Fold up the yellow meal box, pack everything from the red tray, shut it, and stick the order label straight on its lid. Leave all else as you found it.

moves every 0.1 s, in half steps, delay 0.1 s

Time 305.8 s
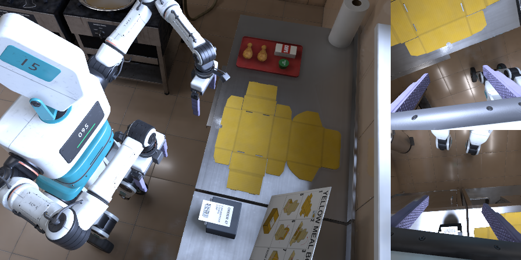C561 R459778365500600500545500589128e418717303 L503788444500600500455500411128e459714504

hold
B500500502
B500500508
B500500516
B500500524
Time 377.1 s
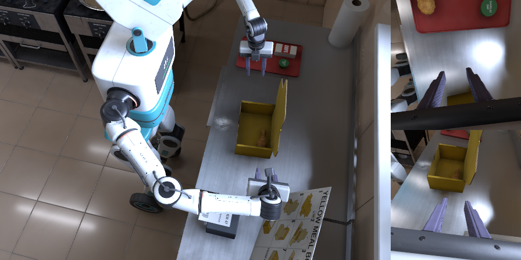C561 R557800374512570571599501483041e475753337 L559809495509600498598490482050e520726563

L494516616502502507509
L492516616504500507500
L492516616504500509503
L494514616502502509500
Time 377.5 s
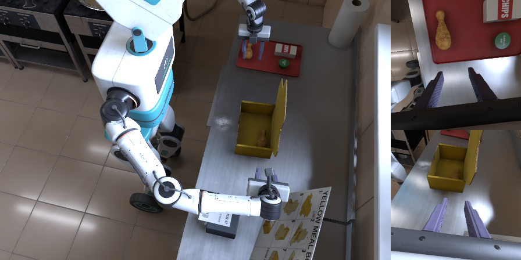C561 R557800374512570571599501483041e475752337 L557812521504600499598496481059e507733579

L495510590503502505500
L498504541
hold
L502500499
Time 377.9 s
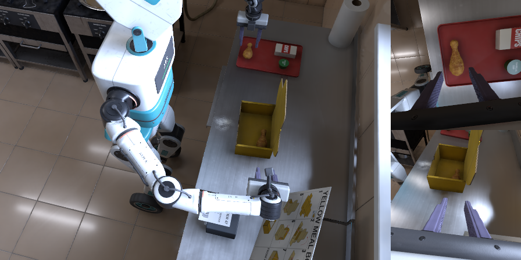C561 R557800374512570571599501483041e475752337 L556814540500600499598500480062e497739586

hold
L500518500
L501550498500504500500
L502568501500506500500
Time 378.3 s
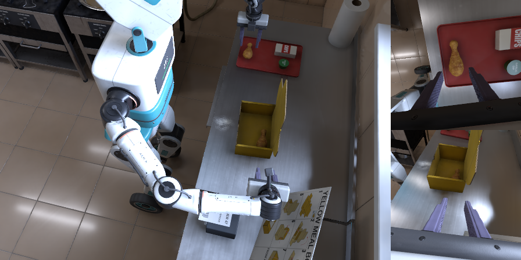C561 R557800374512570571599501483041e475752337 L556816539500600500598500480062e498739585

L502566501500504500500
L501552498
L498538499
L500524500
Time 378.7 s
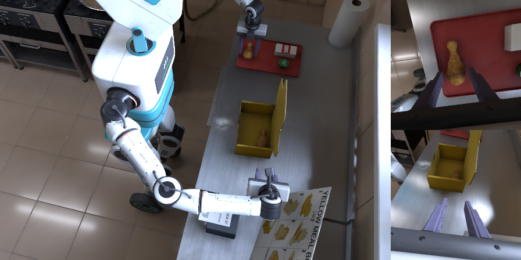C561 R557800374512570571599501483041e475752337 L557830539500600500597500477062e500741584

hold
hold
hold
L500502500500500500497
hold
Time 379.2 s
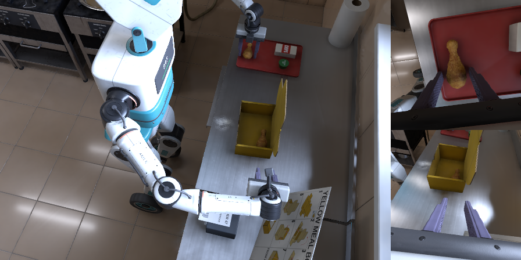C561 R557800374512570571599501483041e475752337 L556832539499600500597501477062e501741583

L502502501500500500496
hold
L502502501499500498497
hold
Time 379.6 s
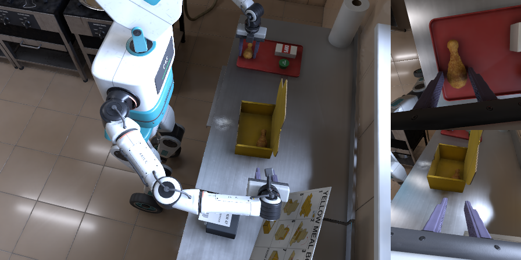C561 R557800374512570571599501483041e475752337 L556832539499600500597501477055e501741583

L502502501501500498497
hold
L502502499500500500497
hold
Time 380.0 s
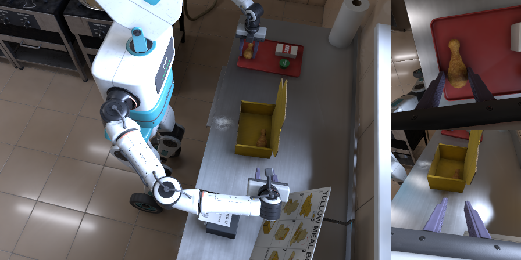C561 R557800374512570571599501483041e475752337 L556832539499600500597501477050e501741583

L502502501499500498497
hold
L502502501501500498497
hold
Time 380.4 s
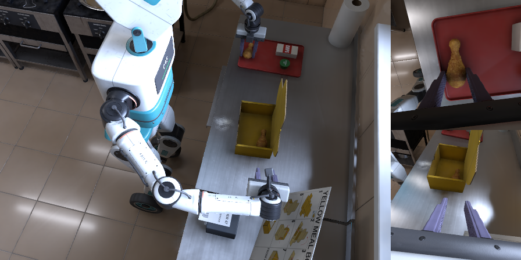C561 R557800374512570571599501483041e475752337 L556832539499600500597501477045e501741583

L501502498500500500497
hold
L502502499
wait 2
L501462490
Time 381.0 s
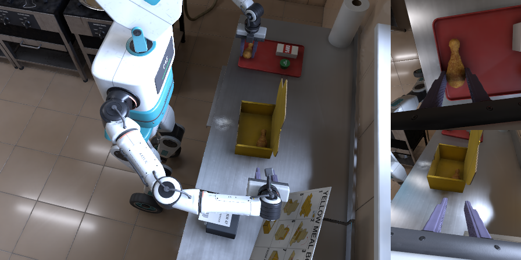C561 R557800374512570571599501483041e475752337 L556832539499600501597501477043e501741583

L498424475
L495416449
L495430424
L495452400501498504500
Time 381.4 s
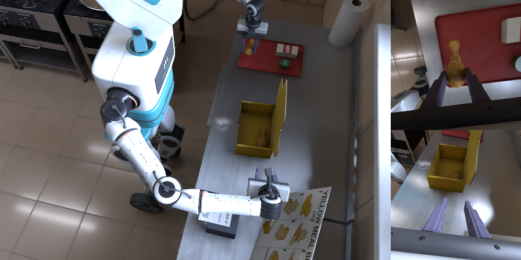C561 R557800374512570571599501483041e475752337 L556820533499600500597501477043e502739583

L495472385
L495480379501498504500
L495480379499496504500e567466418
L495480379499496504500
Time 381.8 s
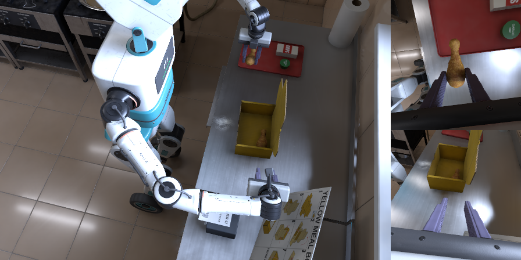C561 R557800374512570571599501483041e475752337 L555812509497600501598504478043e516732570

L494480381499498504500
L492484380499498504500
L490488380501498504500
L489492377
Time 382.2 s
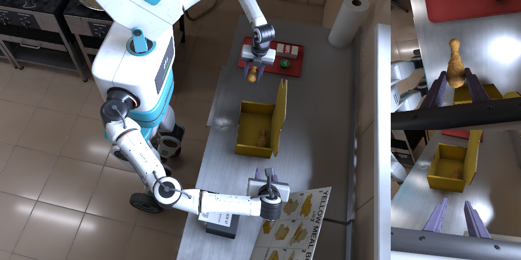C561 R557800374512570571599501483041e475752337 L553808479493600502598507481043e531727543

L487498377499498502500e526496391
L486502379e518500393
L486506381498498501500e510506389
L484508380499498504500
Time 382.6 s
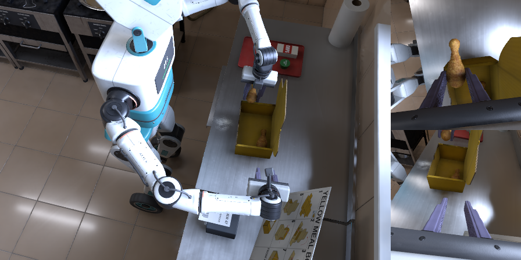C561 R557800374512570571599501483041e475752337 L550807451490600502598510482043e536727518

L484506380
L484506378499500502500
L486506387499498502500
L491504432
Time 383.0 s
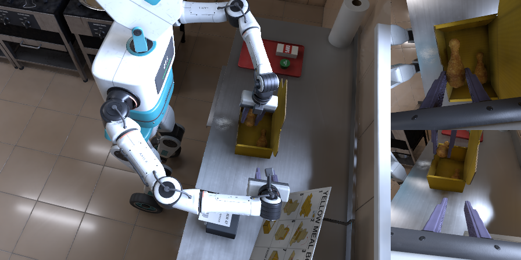C561 R557800374512570571599501483041e475752337 L547809428488599503598513483043e534731497

hold
L504498501
hold
L502506501
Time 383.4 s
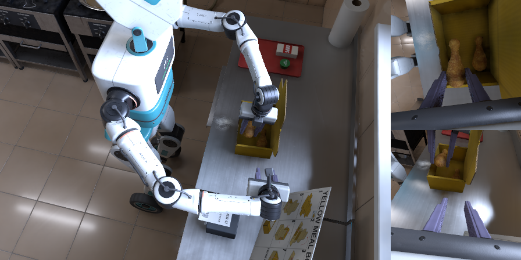C561 R557800374512570571599501483041e475752337 L546809419487599502598513484043e531733488

L502536501
R500500500 L501568502
L502582501
L502578501
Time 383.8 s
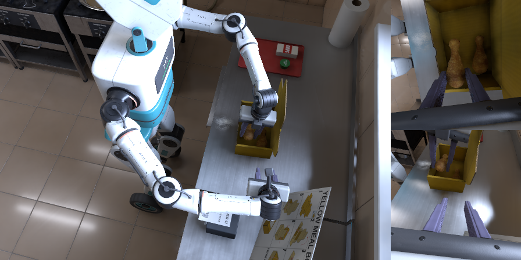C561 R557800374512570571599501483041e475752337 L546817419487599502598513484043e532737488

L500562500
L498544499500500500507
L500522500
hold
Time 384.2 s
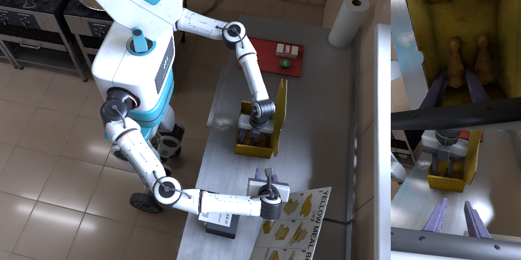C561 R557800374512570571599501483041e475752337 L546831419487599502598513484043e532745486

hold
hold
hold
L500492500
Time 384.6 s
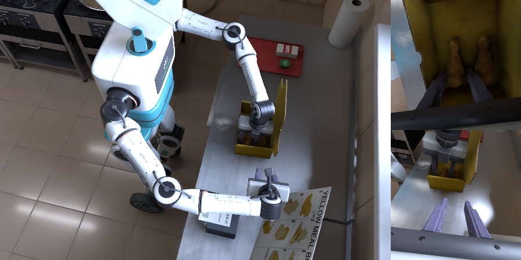C561 R557800374512570571599501483041e475752337 L546832419487599502598513484050e532745486

L500450500
L501406504
L505396522499494498500e509434536
L511414546499488498500e512434557
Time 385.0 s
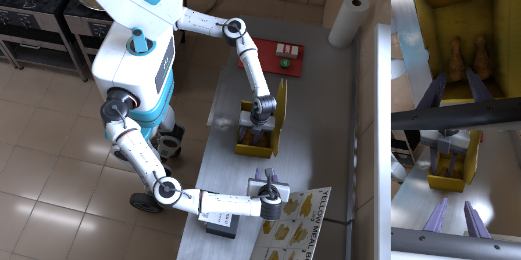C561 R557800373512570571599501483041e475752337 L546821419488599502598513484050e532739488

L519450577499482498500
L525482604499474498500
L526494614497472497500
L528496615497472495500
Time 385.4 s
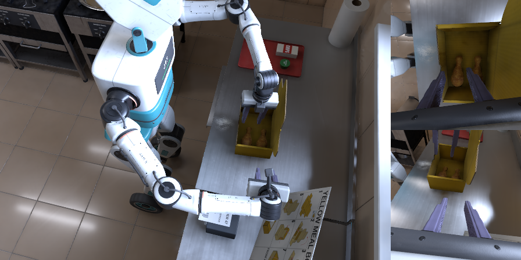C561 R557800374512570571599501483041e475752337 L551809439491600498600509501050e536727514

L526496614499472496500
L526494612499472496500
L530496613499470496500e475490603
L535498612499468496503e468494597
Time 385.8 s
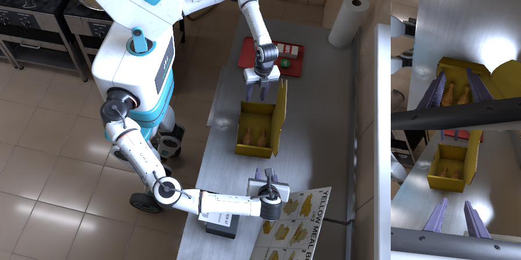C561 R557800373512570571599501483041e475752337 L556808461495600495598505520050e534726534

L540502610499466496500e467504588
L548504608498464493505e465510580
L556506603498460493500e465512569
L560510603498458493503e468516558
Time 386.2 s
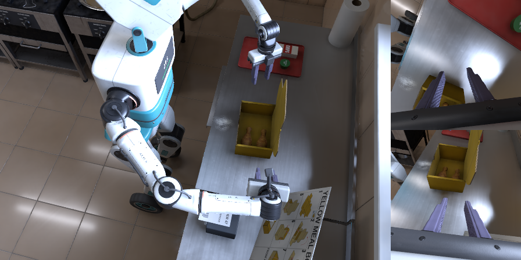C561 R557800374512570571599501483041e475752337 L565808486502600492589502545055e526726554

L564512602498458491500e471516548
L562514601498456491503e473514540
L562512601496456491500
L564510602496458491503
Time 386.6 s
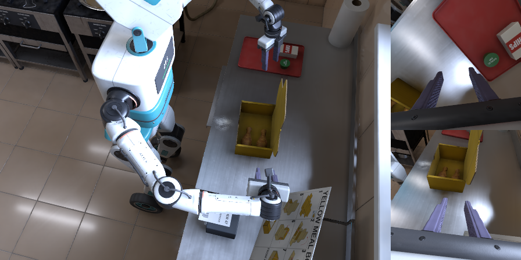C561 R557800374512570571599501483041e475752337 L578810509510599492570499572061e519729566

L564512602498458493500
L565512600498456493503
L564512602496456491500
L558510596498460491500
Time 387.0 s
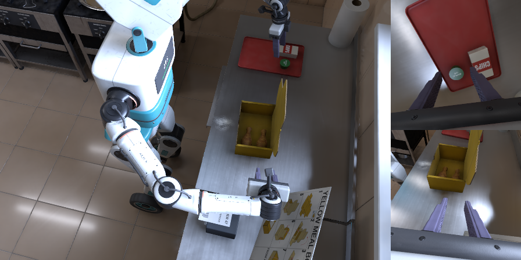C561 R557800373512570571599501483041e475752337 L594813534519598494538499592067e515735572

L536506559500476494500
Le501494498
hold
L501498496501500498500
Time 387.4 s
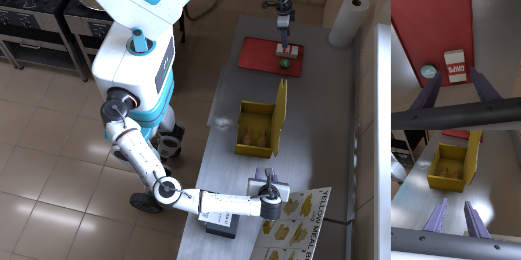C561 R557800374512570571599501483041e475752337 L601814545523597496524498597067e515735572

L500500500
L502504501
L515530498
L528560497
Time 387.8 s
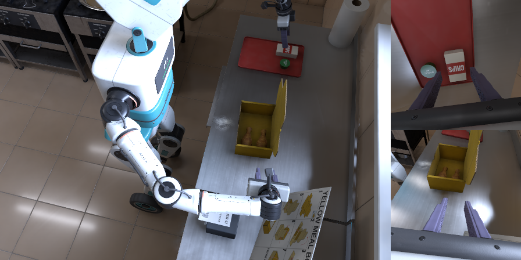C561 R557800374512570571599501483041e475752337 L601815545524597496524498597067e516736570

L521570497
L507562498500498500500
L500546500
L500532500
